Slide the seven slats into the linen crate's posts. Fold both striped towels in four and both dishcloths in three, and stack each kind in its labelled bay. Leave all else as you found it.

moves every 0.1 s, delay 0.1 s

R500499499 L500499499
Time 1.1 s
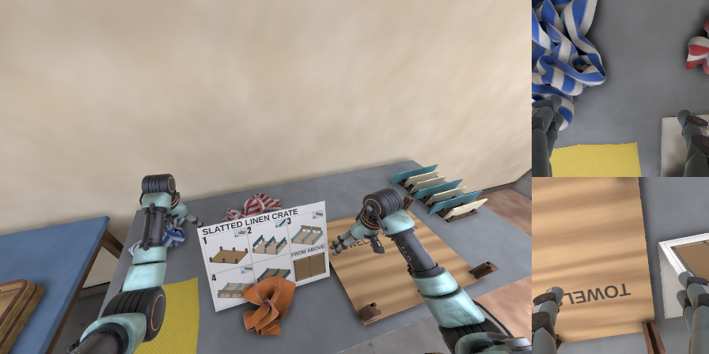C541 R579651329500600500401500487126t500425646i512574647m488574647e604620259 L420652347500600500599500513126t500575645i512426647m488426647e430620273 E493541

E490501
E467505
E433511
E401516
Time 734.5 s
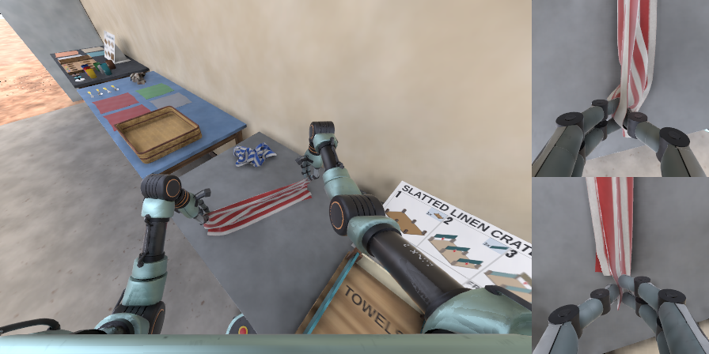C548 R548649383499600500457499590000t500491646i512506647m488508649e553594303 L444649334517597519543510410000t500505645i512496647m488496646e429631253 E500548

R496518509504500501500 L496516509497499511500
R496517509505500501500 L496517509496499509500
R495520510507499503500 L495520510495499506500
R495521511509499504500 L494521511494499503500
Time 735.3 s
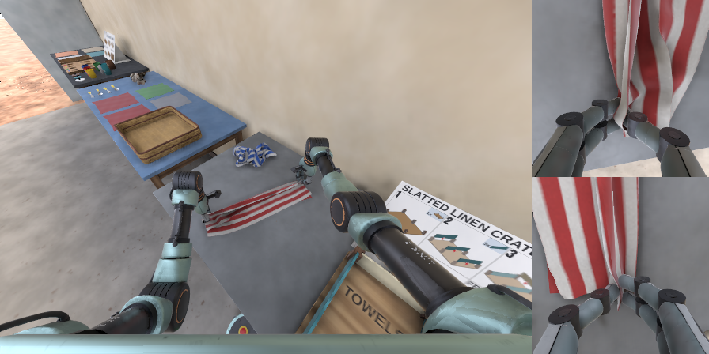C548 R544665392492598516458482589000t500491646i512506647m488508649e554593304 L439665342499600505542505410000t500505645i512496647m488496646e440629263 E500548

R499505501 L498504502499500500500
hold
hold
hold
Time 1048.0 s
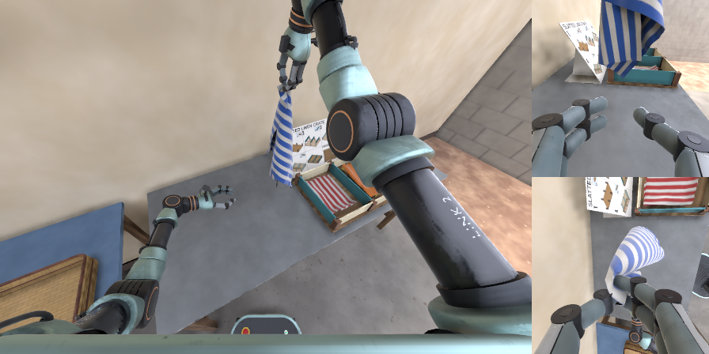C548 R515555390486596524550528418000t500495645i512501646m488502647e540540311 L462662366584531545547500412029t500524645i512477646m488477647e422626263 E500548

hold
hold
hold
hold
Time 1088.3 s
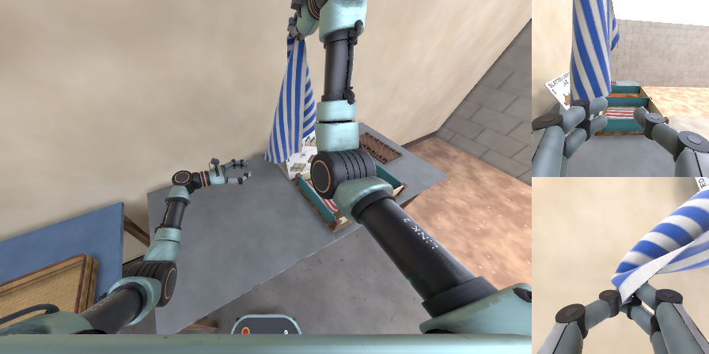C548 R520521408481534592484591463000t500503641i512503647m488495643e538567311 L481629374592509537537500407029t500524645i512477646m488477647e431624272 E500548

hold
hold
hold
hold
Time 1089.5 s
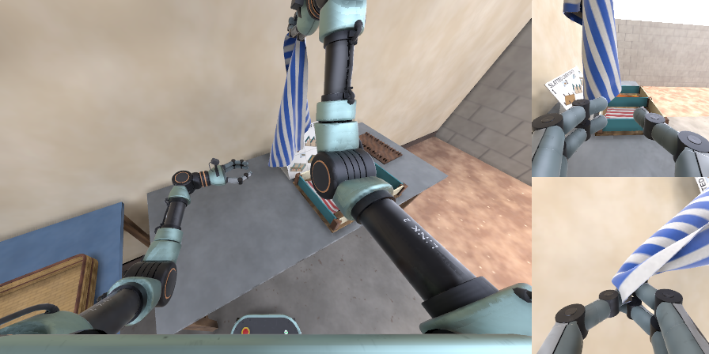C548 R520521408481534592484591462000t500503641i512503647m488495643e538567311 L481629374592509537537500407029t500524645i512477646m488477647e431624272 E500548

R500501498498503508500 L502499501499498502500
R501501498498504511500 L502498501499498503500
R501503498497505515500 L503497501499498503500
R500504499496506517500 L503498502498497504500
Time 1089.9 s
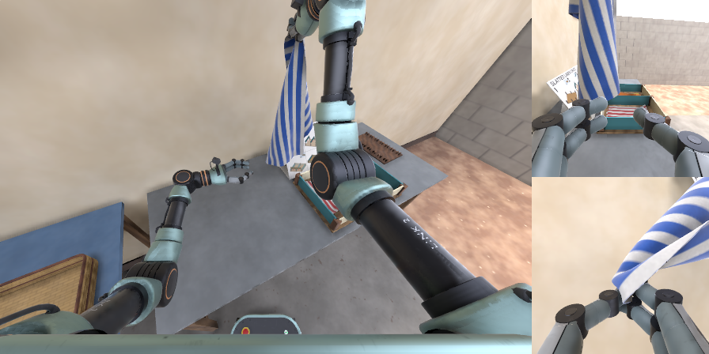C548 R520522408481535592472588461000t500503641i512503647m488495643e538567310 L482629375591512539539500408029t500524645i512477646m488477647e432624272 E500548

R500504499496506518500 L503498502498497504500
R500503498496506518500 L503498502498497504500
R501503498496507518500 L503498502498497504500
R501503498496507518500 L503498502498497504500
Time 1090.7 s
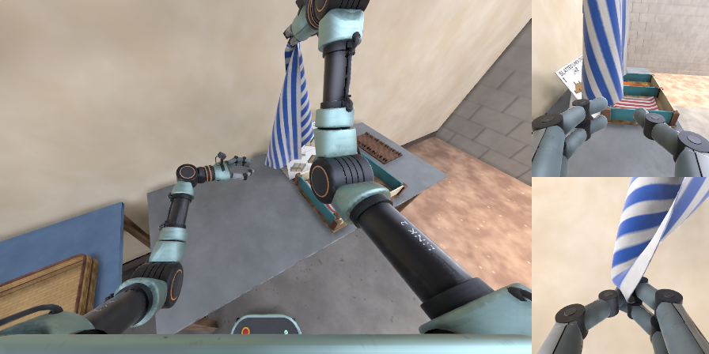C548 R520525408480535591426556462000t500502641i512503647m488496644e538570310 L484628377586524545547500412029t500524645i512477646m488477647e435624272 E500548

R500503498495507518500 L503498502498497504500
R500503498496506518500 L502498501498497504500
R500504498496506518500 L502497501498497504500
R501504499496507518500i500476486 L502498501498497504500
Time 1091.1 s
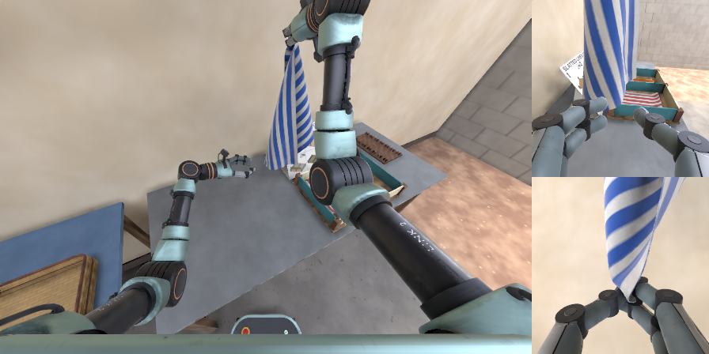C548 R520527408479536591411532467000t500502642i512503647m488497644e539571310 L485627379583531547550500413029t500524645i512477646m488477647e437624273 E500548

R500503499495507518500 L503498501498497503500
R500503498495506518500m500483489 L503498501498497503500
R500503498496506517500 L502497501498498503500
R501504498496507517500 L502497501498498504500
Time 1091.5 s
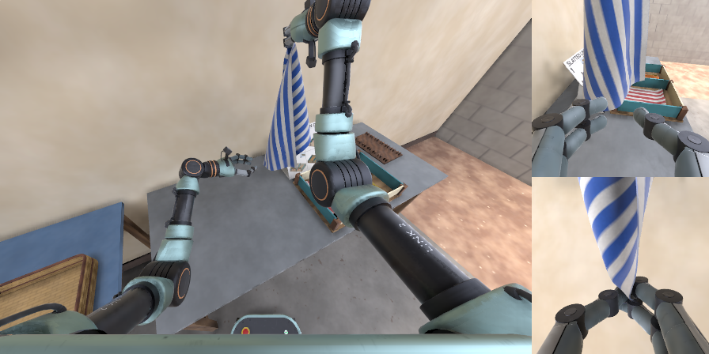C548 R520529408478537590403505475000t500502642i512503647m488497645e539572309 L486627380579536550554499416029t500524645i512477646m488477647e440624273 E500548

R501504498495507518500 L502498501498497504500
R501503498495506518500 L502498501498497503500
R501504498495506518500 L502498501498497503500
R500504499495506517500 L502497501498498503500
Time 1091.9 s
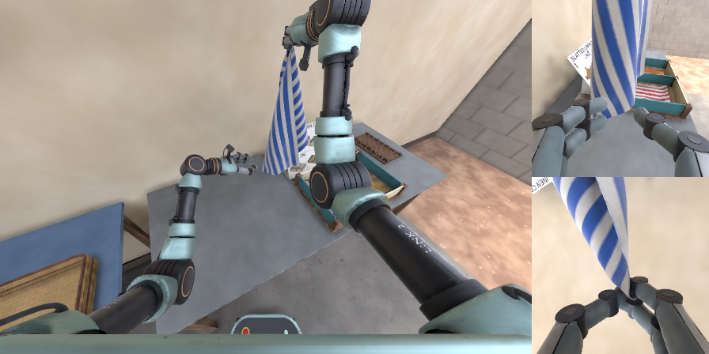C548 R520531408477537590404478485000t500502642i512503647m488498645e539574309 L486627381575542552557500418029t500524645i512477646m488477647e442623274 E500548

R500504499495507518500 L503497501498498503500
R500504499496507518500 L502497501498497503500
R500504498496506516500 L502498501498497503500
R500503498497505513500 L501498500498498503500
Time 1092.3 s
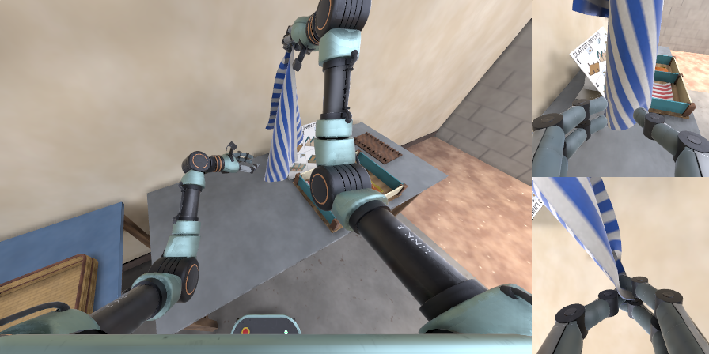C548 R520533408477537590411454496000t500502642i512503647m488498645e539575309 L487626382571546553560500420029t500524645i512477646m488477647e445623275 E500548

R500501498498503509500 L501498500499499502500
R500501498498502507500
L501499499500500501500
hold
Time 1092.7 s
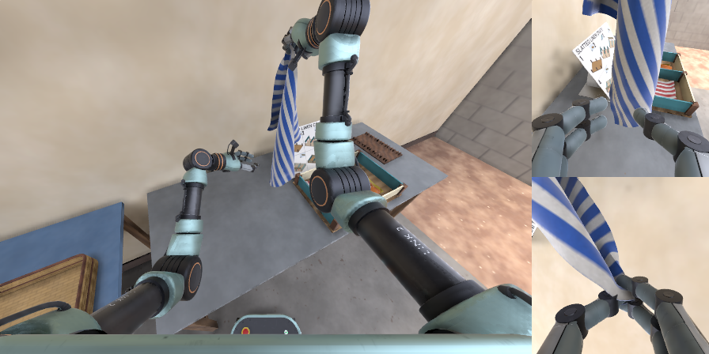C548 R520535408476537590419441503000t500502642i512503647m488498645e539576308 L487625382569549553562500421029t500524645i512477646m488477647e446622276 E500548

hold
hold
hold
hold
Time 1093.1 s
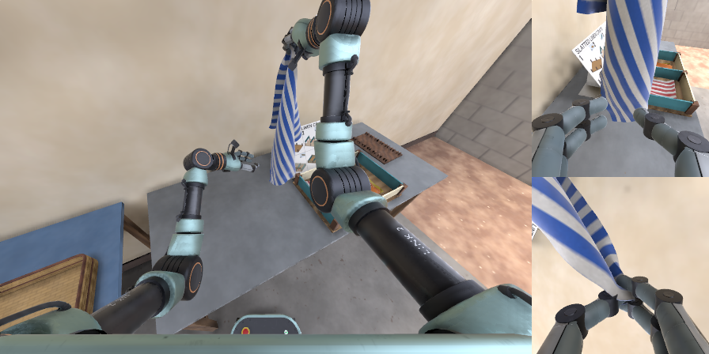C548 R520535408476537589420440503000t500502642i512503647m488498645e539576308 L487625382568550553561500421029t500524645i512477646m488477647e447622276 E500548

hold
hold
hold
hold
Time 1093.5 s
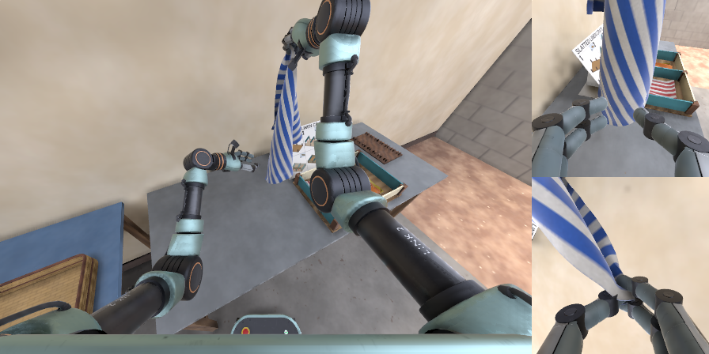C548 R520535408476537590420440503000t500502642i512503647m488498645e539576308 L487625382568550553561500421029t500524645i512477646m488477647e447622276 E500548

hold
hold
hold
hold
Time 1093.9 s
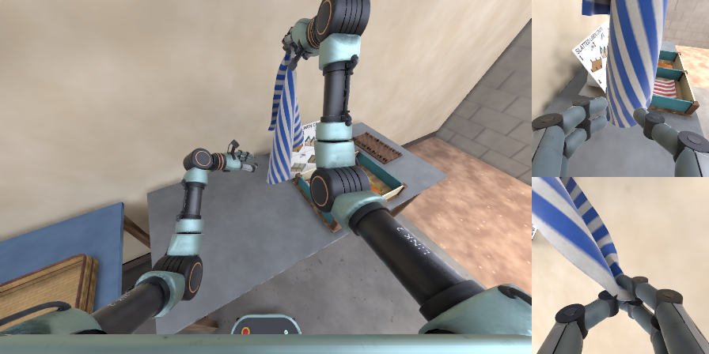C548 R520535408476537590420440503000t500502642i512503647m488498645e539576308 L487625382568550553561500421029t500524645i512477646m488477647e447622276 E500548

hold
hold
hold
hold
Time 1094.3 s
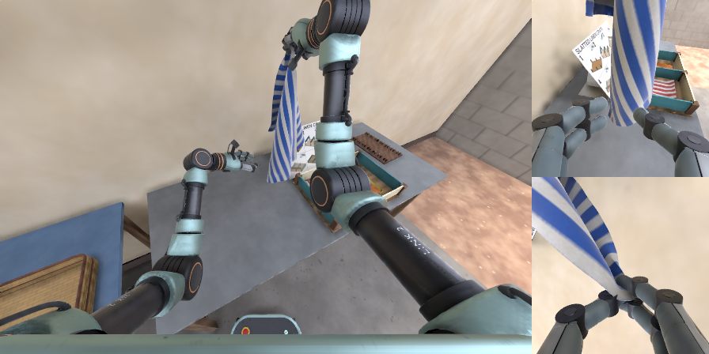C548 R520535408476537590420440503000t500502642i512503647m488498645e539576308 L487625382568550553561500421029t500524645i512477646m488477647e447622276 E500548

hold
hold
hold
hold
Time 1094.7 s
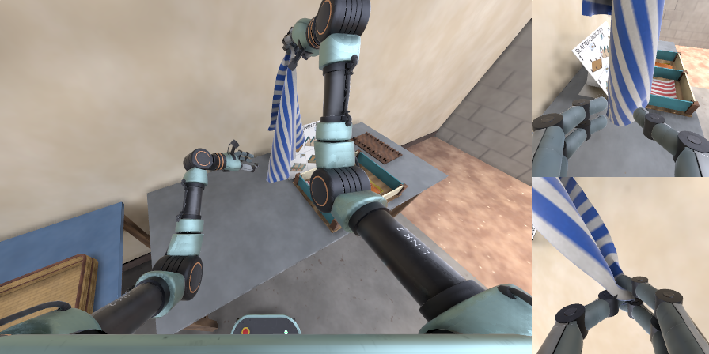C548 R520535408476537590420440503000t500502642i512503647m488498645e539576308 L487625382568550553561500421029t500524645i512477646m488477647e447622276 E500548

hold
hold
hold
hold
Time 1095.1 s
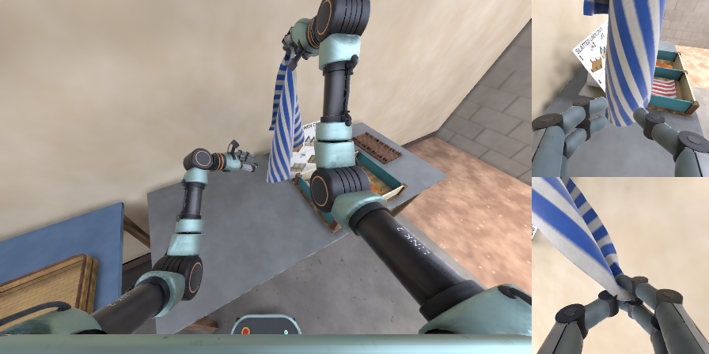C548 R520535408476537590420440503000t500502642i512503647m488498645e539576308 L487625382568550553561500421029t500524645i512477646m488477647e447622276 E500548

hold
hold
hold
hold
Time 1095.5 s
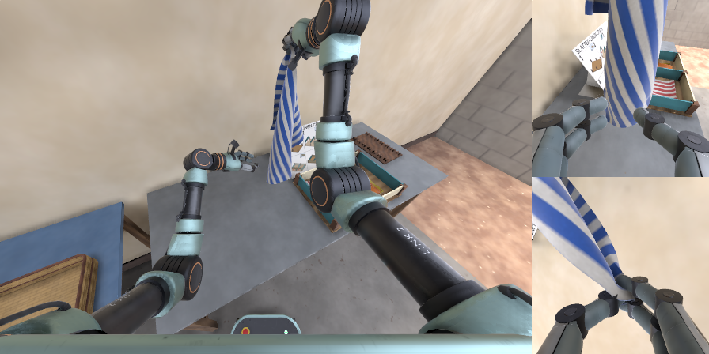C548 R520535408476537590420440503000t500502642i512503647m488498645e539576308 L487625382568550553561500421029t500524645i512477646m488477647e447622276 E500548

hold
hold
hold
hold
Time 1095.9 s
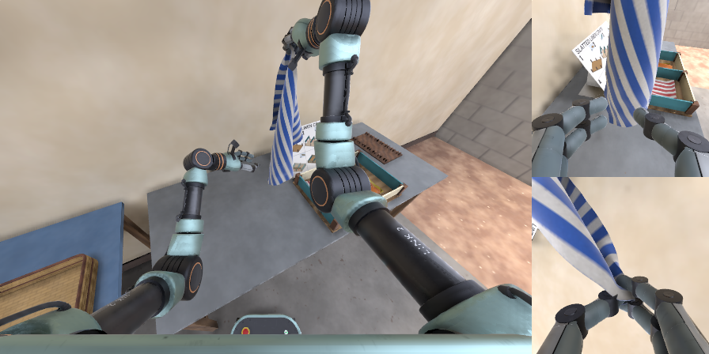C548 R520535408476537590420440503000t500502642i512503647m488498645e539576308 L487625382568550553561500421029t500524645i512477646m488477647e447622276 E500548

hold
hold
R500499499502498495500
R500499499504495488500
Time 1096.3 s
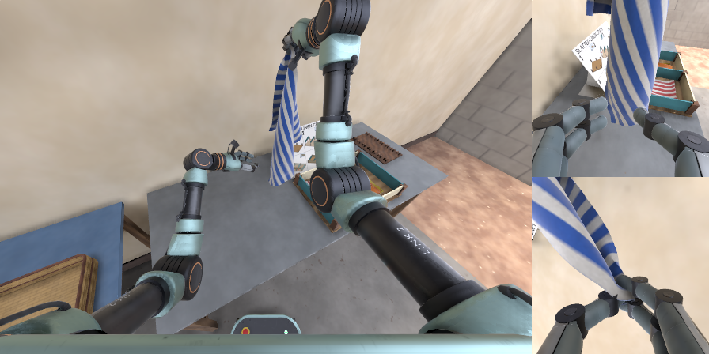C548 R520535408476537590420440503000t500502642i512503647m488498645e539576308 L487625382568550553561500421029t500524645i512477646m488477647e447622276 E500548

R500499498505492479500
R500499498507489473500
R500499498508487470500
R501500498508487469500
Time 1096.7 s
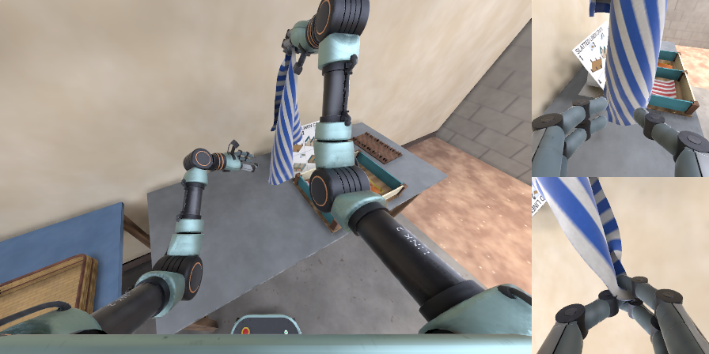C548 R520535408476537590407465490000t500502642i512503647m488498645e539576308 L487625382568550553561500421029t500524645i512477646m488477647e447622276 E500548

R501499499508487469500
R500499499509487468500
R500499498509487468500
R500499498508487469500
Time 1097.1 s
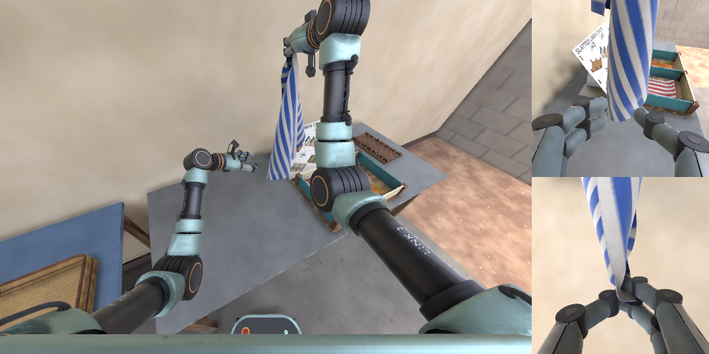C548 R520535408476537590405511470000t500502641i512503647m488497644e539576308 L487625382568550553561500421029t500524645i512477646m488477647e447622276 E500548

R500499498507490476500
R500499499505493483500
R500499499502496491500
hold
